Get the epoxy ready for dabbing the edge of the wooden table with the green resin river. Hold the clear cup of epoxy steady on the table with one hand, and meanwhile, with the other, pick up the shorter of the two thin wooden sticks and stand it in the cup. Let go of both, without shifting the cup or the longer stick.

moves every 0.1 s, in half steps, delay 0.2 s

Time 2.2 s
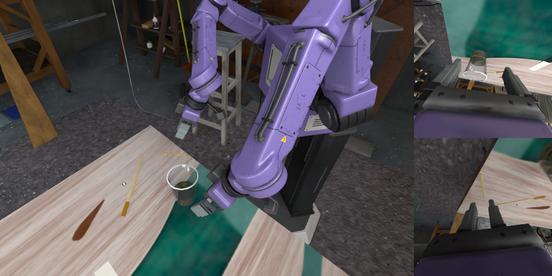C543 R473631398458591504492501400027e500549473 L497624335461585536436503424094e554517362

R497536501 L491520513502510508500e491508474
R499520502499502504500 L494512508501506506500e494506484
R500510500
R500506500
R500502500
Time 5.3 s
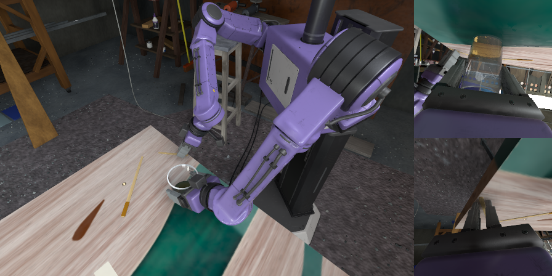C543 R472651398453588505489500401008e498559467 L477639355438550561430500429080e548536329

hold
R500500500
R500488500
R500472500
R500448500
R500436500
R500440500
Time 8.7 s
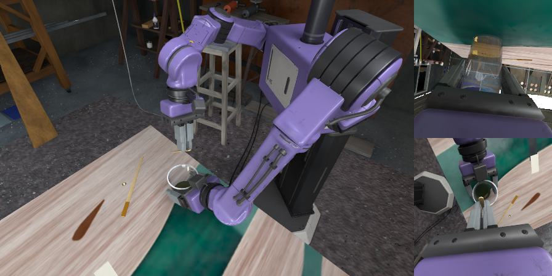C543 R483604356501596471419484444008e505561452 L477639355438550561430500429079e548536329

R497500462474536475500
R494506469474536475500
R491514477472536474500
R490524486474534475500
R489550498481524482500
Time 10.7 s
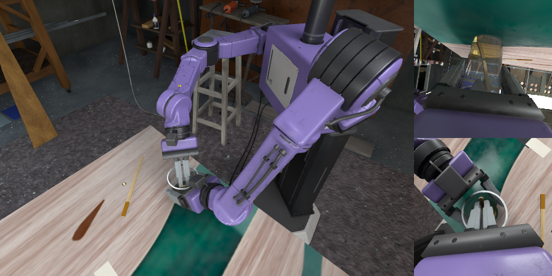C543 R481632349510582443402500482008e495584462 L477639355438550561430500429079e548536329

hold
hold
R501498503
R500488507
R498474513 L499500502500500500515
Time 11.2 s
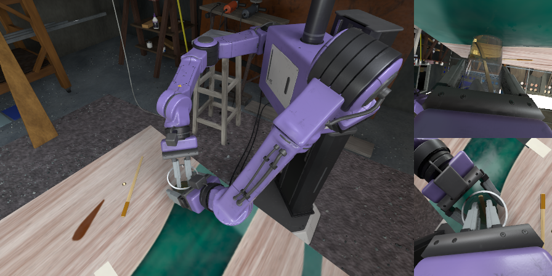C543 R481632349510582443402500482018e495584462 L477639355438550561430500429079e548536329

R495456525
R494444540
R491432559
R491428574501500498540 L503498499
R487426586501500498540 L511492491
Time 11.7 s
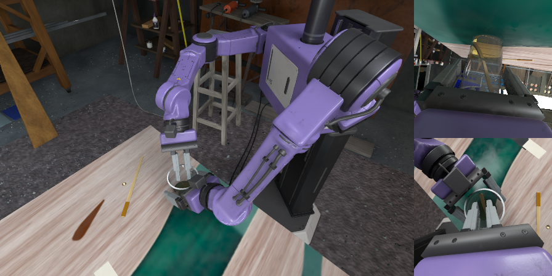C543 R480625353510582443402500482018e493579468 L477639355438550561430500429094e548536329

R487430590501500498540 L522482479
R488436584500500500535 L538468458
R491442574 L553454444
R493454556 L565440433e562454516
R494466540 L569430428e565450523
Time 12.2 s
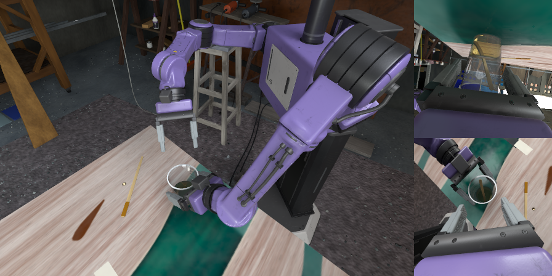C543 R477611370510582443401500483093e490572484 L481636351438550561430499429094e553533329

R499480523 L566428432e557452534
R499490512 L558430440e538456543
L543442455e515464549
L529454469e498474545
L517472482e493484532
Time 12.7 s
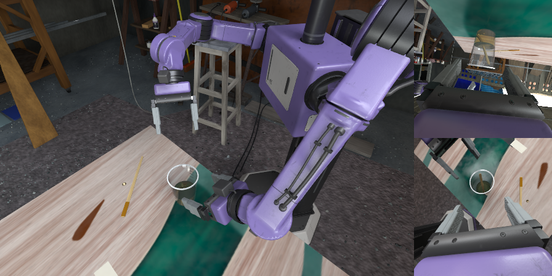C543 R476605376510582443401500483093e490570489 L494622338438550561430500429094e563524336

hold
hold
hold
hold
hold
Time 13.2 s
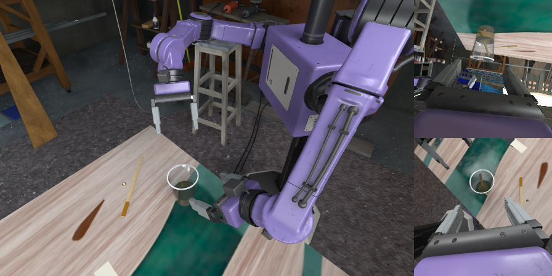C543 R476605376510582443402500483093e490570489 L497618336438550561430500429094e562522340

hold
hold
hold
hold
hold
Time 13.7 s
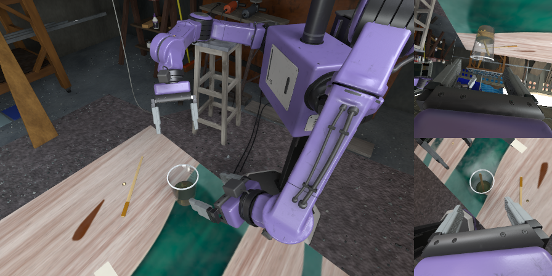C543 R476605376510582443402500483093e490570489 L497618335438550561430500429094e562522339

hold
hold
hold
hold
hold
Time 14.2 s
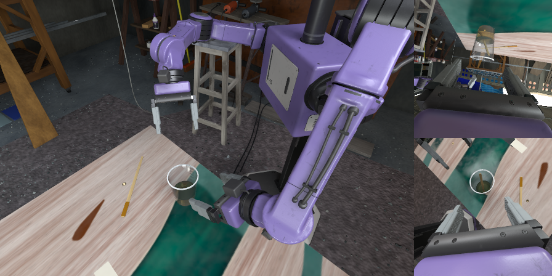C543 R476605376510582443402500483093e490570489 L497618335438550561430500429094e562522339

hold
hold
hold
hold
hold
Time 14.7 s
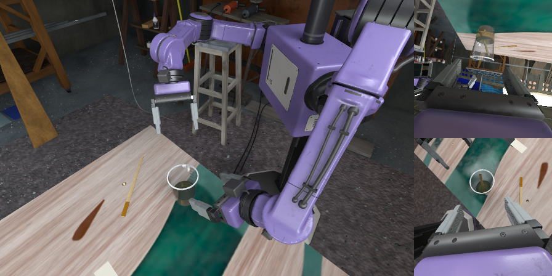C543 R476605376510582443402500483093e490570489 L497618335438550561430500429094e562522339

done
